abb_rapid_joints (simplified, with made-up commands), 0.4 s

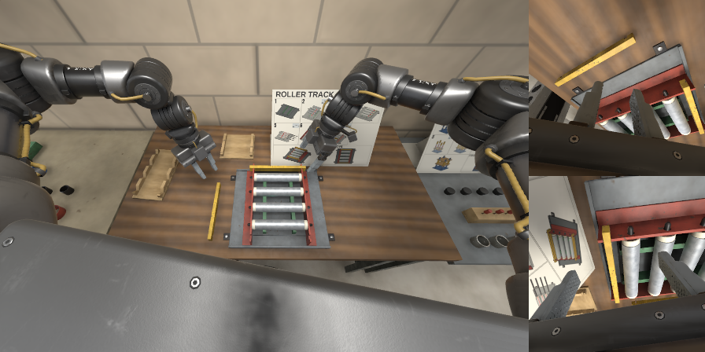R joints 89 15 -98 81 -69 11 49, 554 -62 143, -9 27 -96, -95 -30 0, 100. L joints 94 48 -104 118 -69 9 35, 426 256 156, -13 -23 -96, 82 -58 3, 35. Torso joints 820. Base. Head 10 57. Camera 119 12 662, 53 10 -84, 18 -98 0
T_ROB_R: MoveAbsJ [88.6,15.5,-97.8,81.1,-69.2,11.2,49.5], v10, fine, tool0;
T_ROB_R: g_MoveTo 100.2;
T_ROB_L: MoveAbsJ [94.2,48.2,-103.8,118.5,-69.1,8.9,34.8], v10, fine, tool0;
T_ROB_L: g_MoveTo 35.5;
Set_torso [819.8];
Set_base [0.0,0.0,0.0];
Set_head [10.4,57.3];

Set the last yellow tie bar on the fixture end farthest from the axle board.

T_ROB_R: MoveAbsJ [95.0,26.0,-101.6,84.1,-70.4,20.9,35.9], v300, fine, tool0;
T_ROB_R: g_MoveTo 109.6;
T_ROB_L: MoveAbsJ [92.5,44.8,-108.2,122.6,-68.7,4.7,23.0], v150, fine, tool0;
Set_torso [820.7];
